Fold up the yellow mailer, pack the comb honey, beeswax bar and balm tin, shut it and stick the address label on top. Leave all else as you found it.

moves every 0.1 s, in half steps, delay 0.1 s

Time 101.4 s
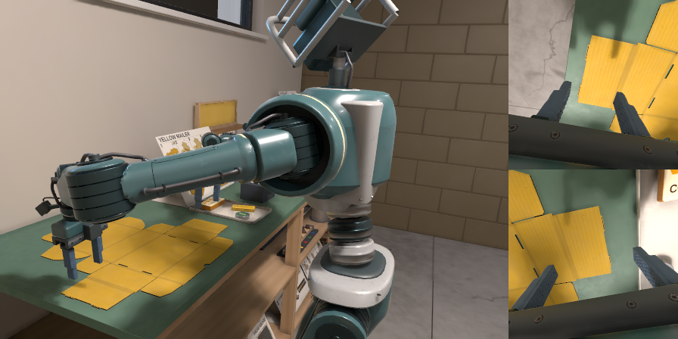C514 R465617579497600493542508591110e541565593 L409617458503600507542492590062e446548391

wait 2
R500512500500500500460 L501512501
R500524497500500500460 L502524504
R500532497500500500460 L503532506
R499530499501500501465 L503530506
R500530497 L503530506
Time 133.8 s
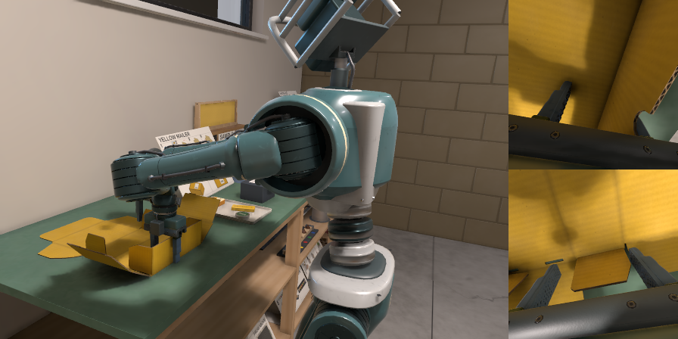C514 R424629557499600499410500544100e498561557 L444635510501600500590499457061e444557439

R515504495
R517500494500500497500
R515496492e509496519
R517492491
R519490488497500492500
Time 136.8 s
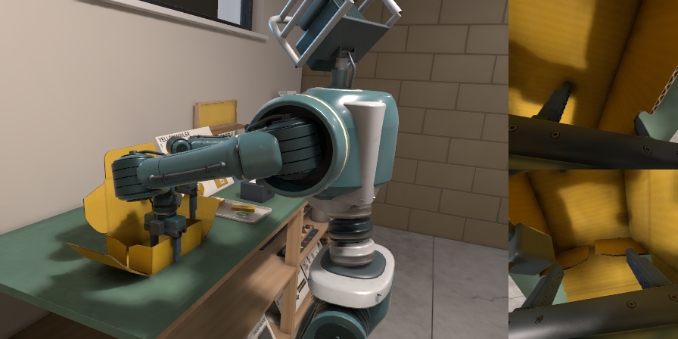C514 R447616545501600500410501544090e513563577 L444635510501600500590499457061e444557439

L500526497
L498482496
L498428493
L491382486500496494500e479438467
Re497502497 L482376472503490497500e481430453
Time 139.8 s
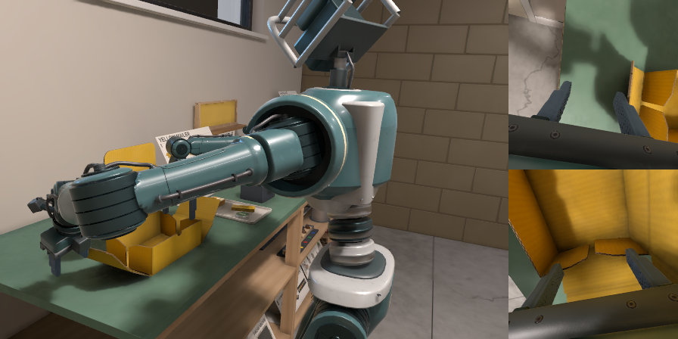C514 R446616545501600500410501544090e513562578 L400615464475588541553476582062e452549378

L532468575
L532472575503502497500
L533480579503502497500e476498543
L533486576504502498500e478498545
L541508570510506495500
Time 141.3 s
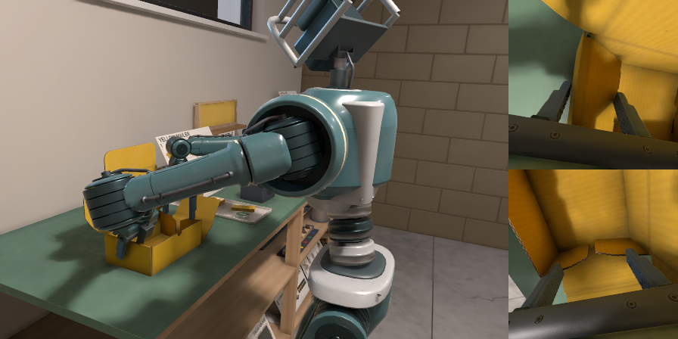C514 R446616545501600499410501544090e513562578 L421626502471589534550484585062e443560410

hold
hold
L485514484492496503460
L477524468485492508460
L477524468482490508460
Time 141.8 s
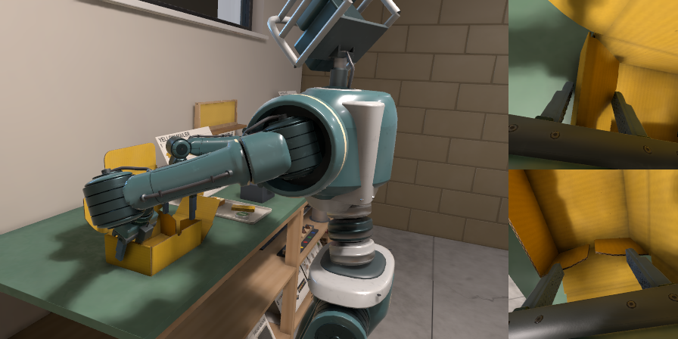C514 R446616545501600499410501544090e513562578 L420627500469590531549488586052e443559411

L484514479485492508460
L488506489489494506461
R504528504500500494500 L491504489487494505500
L494504492
L500504503
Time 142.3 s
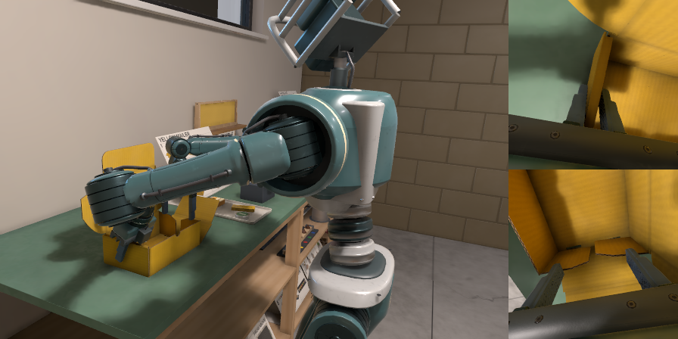C514 R446616544501600499410501544090e513562577 L417628497463591520544498590012e443559413

R496504502500500500500 L497502503500500500500
hold
hold
hold
hold
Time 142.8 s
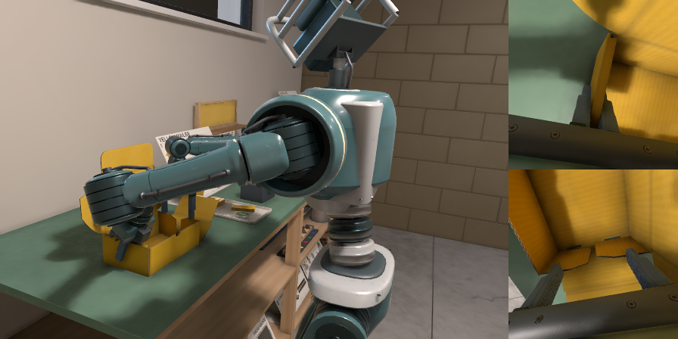C514 R446616545501600499410501544091e513562577 L417628497463591519544499590009e442559413

L500506503500500500508
L499510504
R500504500 L499518504
L499526504500498500500
L500534503
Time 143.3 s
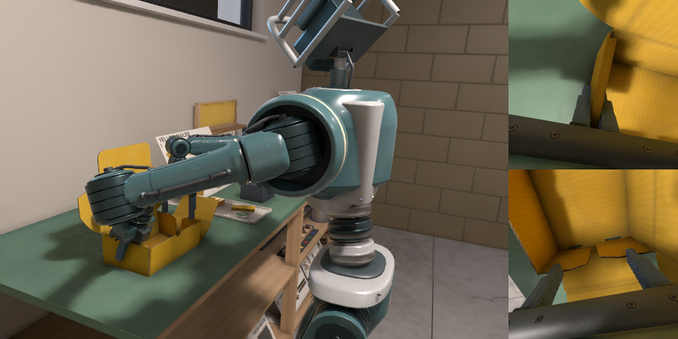C514 R446615545501600499410501544091e513562577 L417628497462591519545500589009e442559414

L500542503
L500544503500498500508
L503534500
L503536500
L501538501500500500500
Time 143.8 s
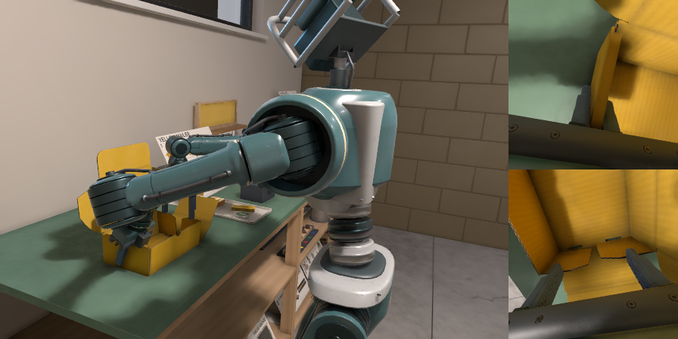C514 R446615545500600500410501544091e513562577 L417632497463591519544500590010e443561415

L501538501
hold
hold
hold
hold
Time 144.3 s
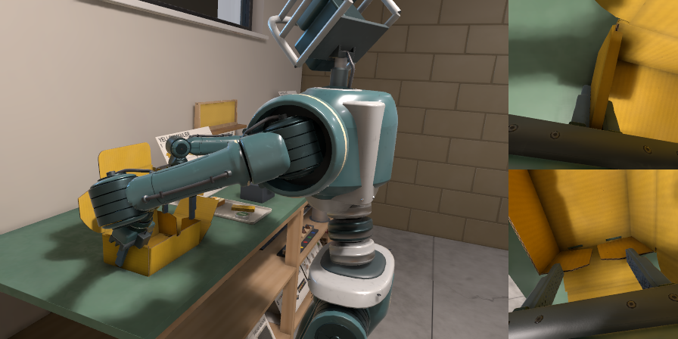C514 R446615545501600499410501544091e513562577 L417632497463591518544500590010e443561415

R497476503499500499471 L497524503501500501490
R499444504499502499500 L496514504
R502414518497510503500 L496512504
R511410532495522506500
R513438545488542510500
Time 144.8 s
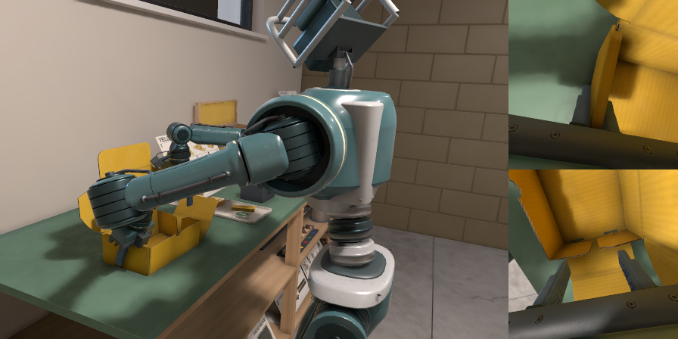C514 R447603547499600498412500548065e513558580 L416632498464591519544499590009e443561415

R513478548484560515500
R514504550481568515500
R514508550481570518500
R512510552481570518500e574512535
R512510552481570518500
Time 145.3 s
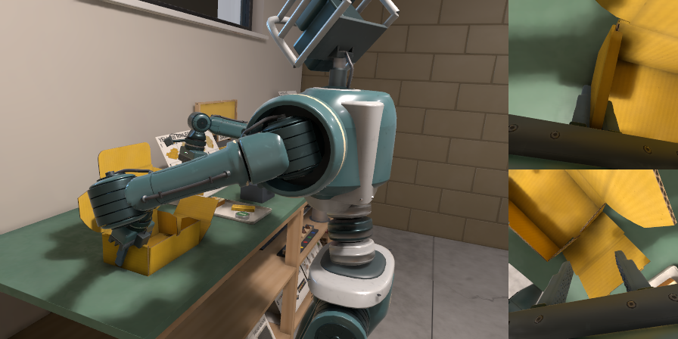C514 R451598561479597488456502590062e532559591 L416632498464591519544499590009e443561415

R512508555479570516500
R512508555481570518500
R514508556482570516500
R515508557482566516500
R523514570485556513500
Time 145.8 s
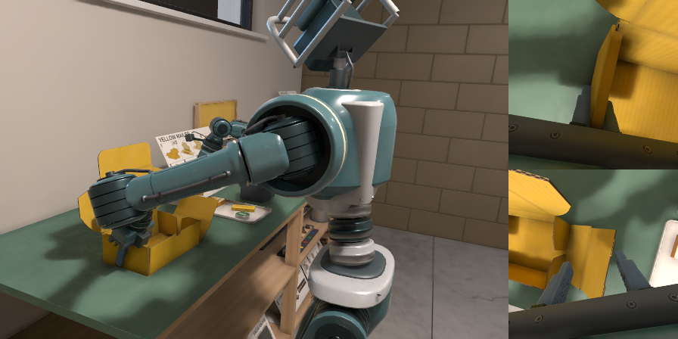C514 R454599574460591491510514598062e547561596 L416632498464591519544499590009e443561415

R530524579488542510500
R530540571493522505500
R523556551499508501500
R511570524
R500574503
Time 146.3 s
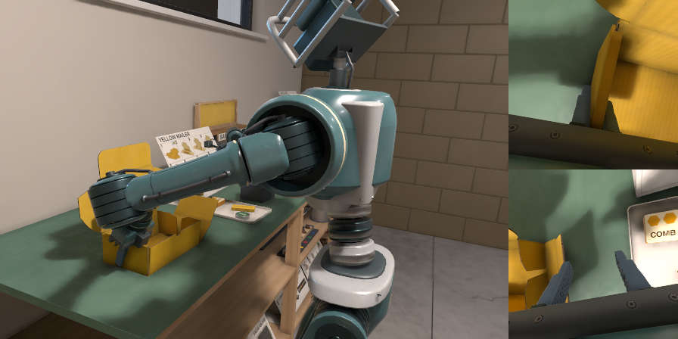C514 R461611590453588496534522591062e562562597 L416632498464591519544499590009e443561415

R497550494
R497520497
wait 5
R497502500
hold
hold
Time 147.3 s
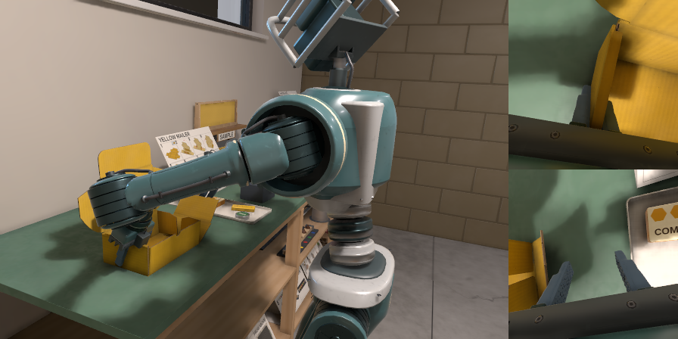C514 R461617590453588496534522592062e561565596 L416632498464591519544499590009e443561415

hold
R482492472497498500500
R466482445496498502500
R459470430494496503500e460506493
R462466429494496503500
R462466429496498502500
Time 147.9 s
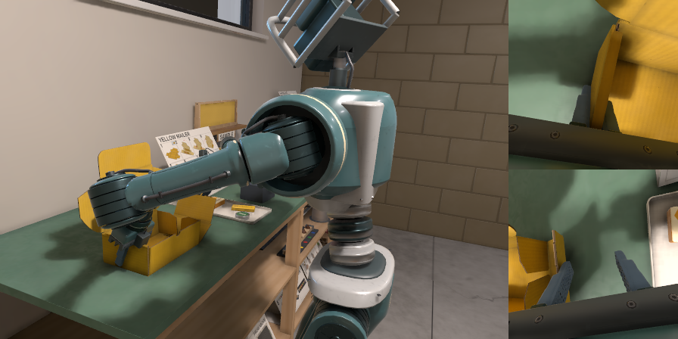C514 R455612579451587492531525591061e554566595 L416632498464591518544499590009e443561416

R461474427496498502500
R460480425496498502500
R463488425494498503500
R471504425490494505500
R483524427486492506500
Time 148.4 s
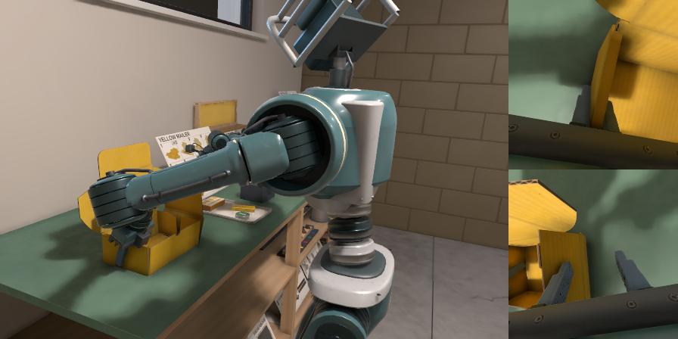C514 R445606560450586488529530591062e543570590 L416632498464591518544499590009e443561416

R485546437489494506500
R484558447
R480558454508504494500
R480552457521508489500
R480550471528512487500e442512463
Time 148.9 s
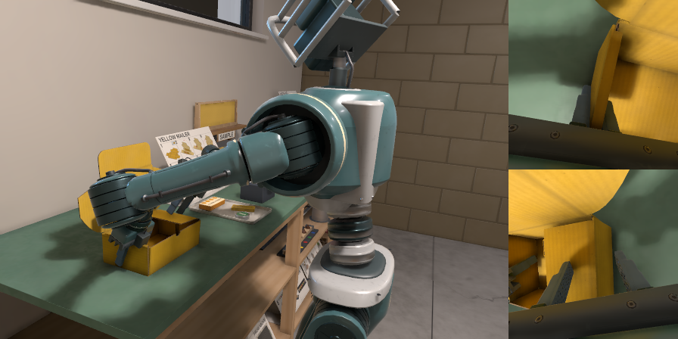C514 R441617546449585485528533590062e536578583 L416632498464591518545500590009e443561416

R487552488528514487500
R493534499519510491500
hold
hold
hold
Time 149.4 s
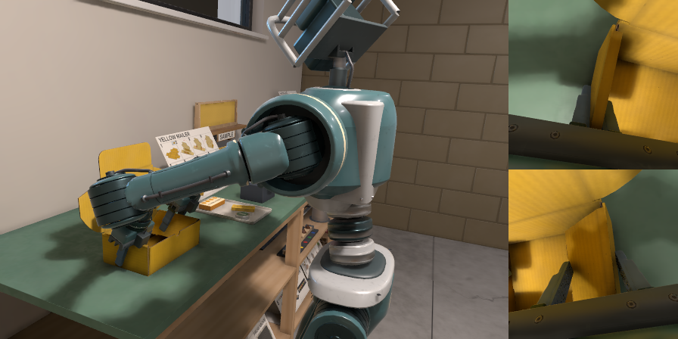C514 R439625543455589503537516592062e529579578 L416632498464591518545499590009e443561416

R505514521507504495460
R512524538515508492460
R513524539518508492460
R508512527514508494460
R502504513511506494460
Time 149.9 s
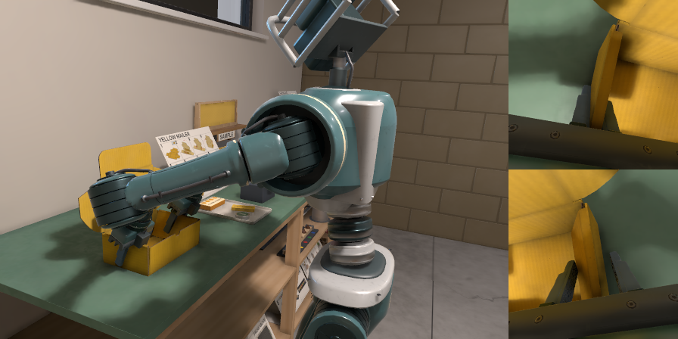C514 R441629548459590512541506591039e529579578 L416632498464591518545499590009e443561416

R500500508510506495465
R500498506
R497500500
R495502493
R494500492 L496512499502500504500
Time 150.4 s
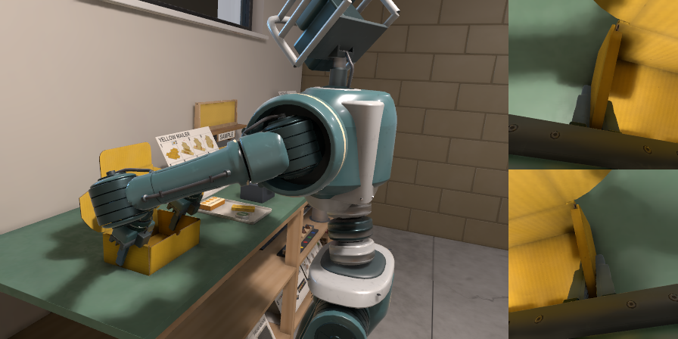C514 R441628549462591518544501590009e527579577 L417632498464592518544499590009e443561416

hold
hold
R497504492500500500508
R497508492
R497516492
R497524492
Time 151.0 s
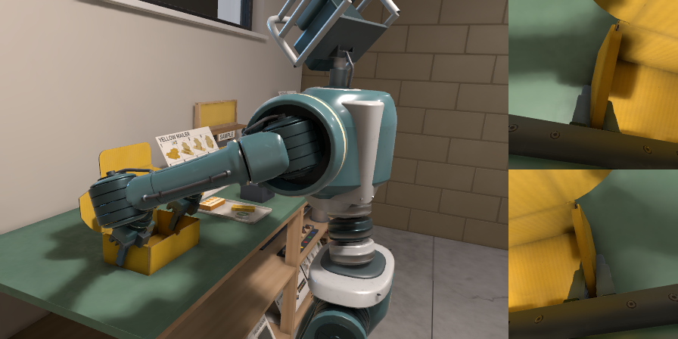C514 R441628549462591518544500590009e527579577 L417632498464592518544499590009e443561416

R497530492499500499508
R497534492
R498530493
R498530493
R498530493
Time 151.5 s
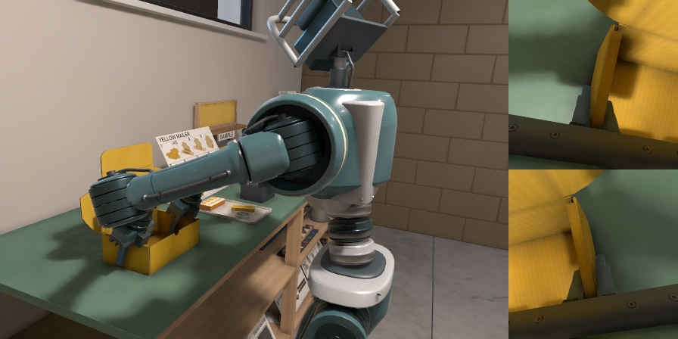C514 R441631549462591518544501590010e527580576 L417632498464592518544499590009e443561416

R498532493
R498532493
hold
R498532493501500501500
hold
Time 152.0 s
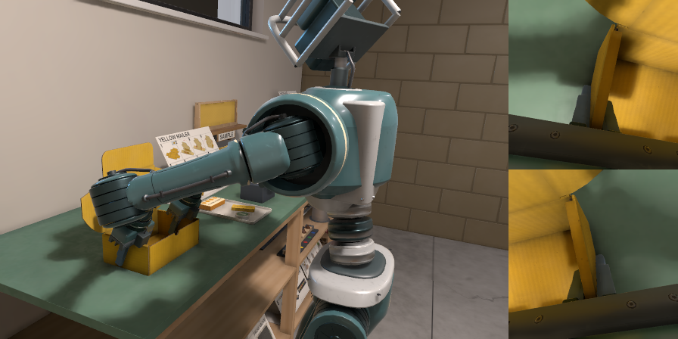C514 R441632549463591518544500590010e527581576 L417632498464592518544499590009e443561416

hold
R497524494501500501540 L496510502502500504521
R497514497501498501540 L496504502
R500498497501498501540 L501488499502498504500
R504478498503500503540e503490511 L510468495
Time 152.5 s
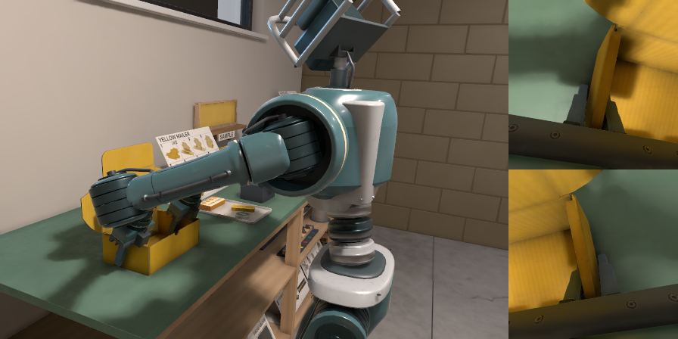C514 R441632549463591517543501590020e527581576 L417632498464592518544499590022e443561416

R515450492502500504540e505482518 L521442492e492470482
R528424487500498503534e508476524 L531424487
R539410490500496500500e510472528 L532420483500506500500
R541410500503490497500e514466532 L530426479499512499500
R536432522503480494500 L526444475496522499500
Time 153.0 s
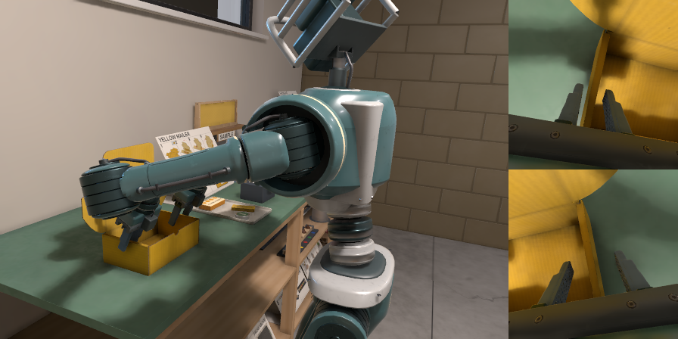C514 R448616547462591517541500591070e529574582 L423616495463591520546499589030e441552409

R532460545502470489500 L519464474494532497500
R525480561504464487500 L513480474493538496500
R523490564504462487500 L507486474494538497500
R522494561502462489500 L509490473494538497500
R525498561502462489500 L507490474494538497500
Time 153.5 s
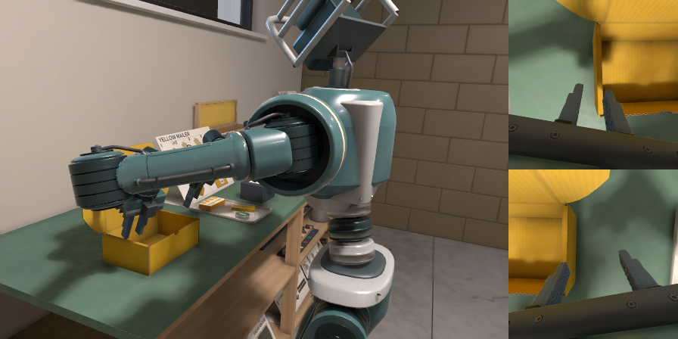C514 R454607558466593511517495598072e537567590 L427608488470592524567503574030e442547400

R528500561502464489500 L507490474494538497500
R528500561505464488500 L507492474493538496500
R528502561505462488500 L509492473493538496500
R525506561504462487500 L507490474494538497500
R523510564504464487500 L507490474494538497500e508480477
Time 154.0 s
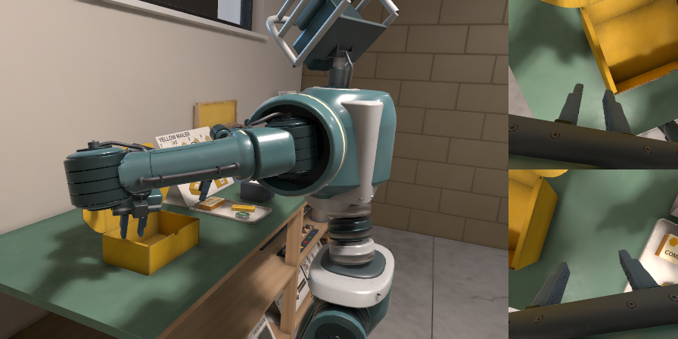C514 R462607576474596503479492597072e549560597 L429605481482595527590504544030e445543390

R517512567504464490500 L507492474493538499500
R513518569504462490500 L507492471493538499500
R509520573504462487500 L509492473493538496500
R506520573504462487500 L507490471493538496500
R502520575505464488500 L507490471494538497500
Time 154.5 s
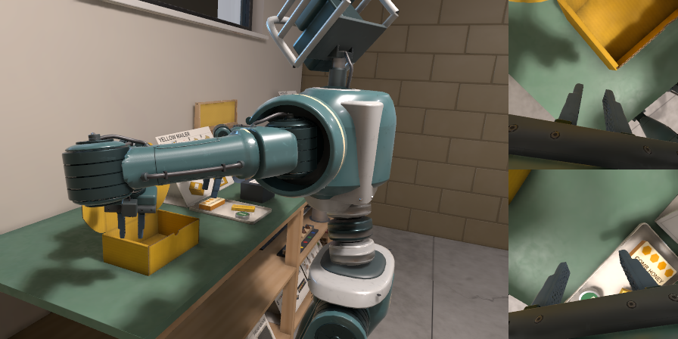C514 R466611594484599498447493585072e549558598 L431603474493596526599504511030e447540385

R502518575505464488500 L507490471494538497500
R499516575505462488500 L509492473493538496500
R499514578505462488500 L507492471493538496500
R498514577505462488500 L507492471494538497500
R496510578505462488500 L507490471494538497500
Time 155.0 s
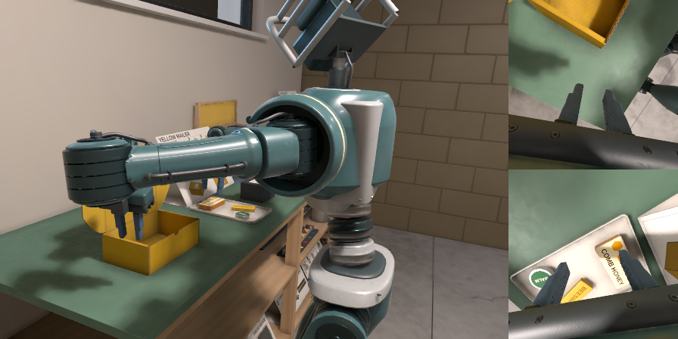C514 R466615611493600498424496565072e543557596 L433600467503598521598502480030e449539382

R496508575504466490500 L506490473494536497500
R499506548504478493500 L503494481496522499500
R499502518
R499500501 L501500499500502500500
R500500500501500501500 L500500500
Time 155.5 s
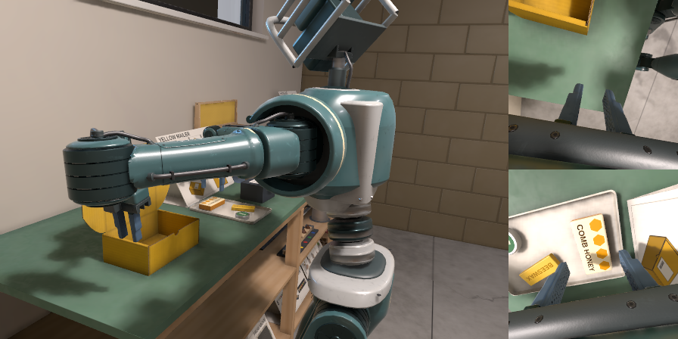C514 R465617625501600499411501545072e532555593 L434598462508598516590500457030e450538380

hold
hold
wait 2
L501500501
R501500499
hold
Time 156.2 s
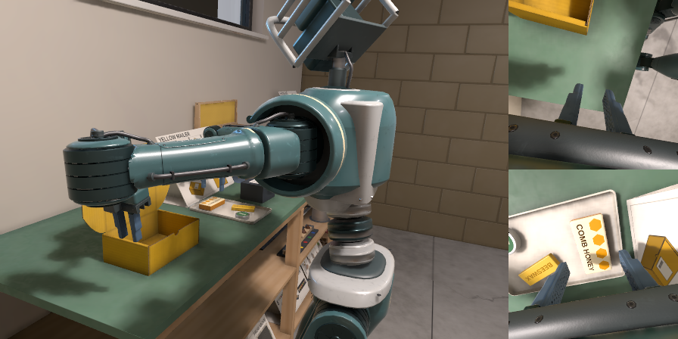C514 R465617625500600500411500545072e533555593 L434598462508598516590500457030e450538380

hold
hold
R500526497
R501550496
R503560497
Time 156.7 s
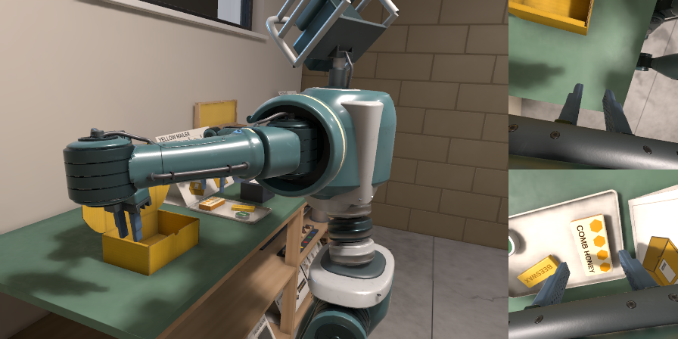C514 R466621625500600500411500545072e533556593 L434598462508598516590500457030e450538380

R501550499
R500544500
R500540500
R500526500
hold
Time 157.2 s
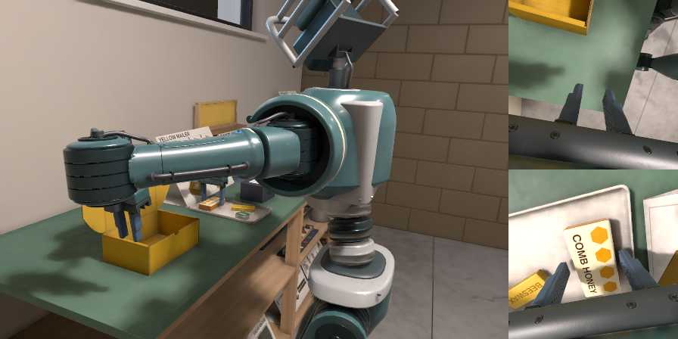C514 R466633624500600500411500545072e530561590 L434598462508598516590500457030e450538380

hold
hold
R501500501500500500460
R501500501500500500460
R500500500500500500460
R500500500500500500460
